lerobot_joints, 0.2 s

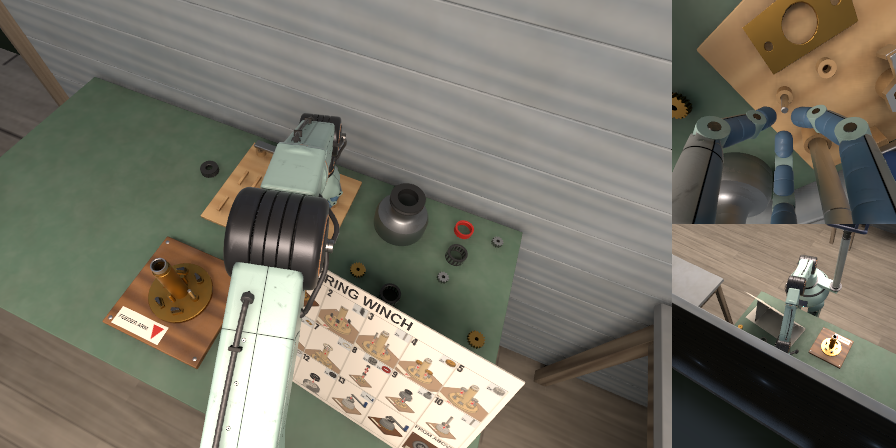R joints -16 52 65 -2 56 -6, 608 176 85, 0 0 -100, 92 40 0, 17, tips 0 -17 147, 14 8 147, -14 8 146. Torso joints 303. Base. Camera 144 -37 867, 48 18 -86, 40 -92 4
{"j1.pos": -15.9, "j2.pos": 52.5, "j3.pos": 65.4, "j4.pos": -2.2, "j5.pos": 56.2, "j6.pos": -6.4, "grip.pos": 12, "thumb_x.pos": 0.0, "thumb_y.pos": -16.7, "thumb_z.pos": 146.8, "index_x.pos": 13.9, "index_y.pos": 8.3, "index_z.pos": 146.7, "middle_x.pos": -14.2, "middle_y.pos": 8.1, "middle_z.pos": 146.5, "t1.pos": 302.5, "forward.pos": 0.0, "left.pos": 0.0, "turn_left.pos": 0.0}

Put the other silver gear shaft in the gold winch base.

{"j1.pos": -16.0, "j2.pos": 53.7, "j3.pos": 65.7, "j4.pos": -2.3, "j5.pos": 54.8, "j6.pos": 1.3, "grip.pos": 13, "thumb_x.pos": 0.0, "thumb_y.pos": -17.1, "thumb_z.pos": 146.8, "index_x.pos": 14.4, "index_y.pos": 8.8, "index_z.pos": 146.7, "middle_x.pos": -14.7, "middle_y.pos": 8.6, "middle_z.pos": 146.5, "t1.pos": 302.5, "forward.pos": -0.2, "left.pos": 0.2, "turn_left.pos": 0.0}
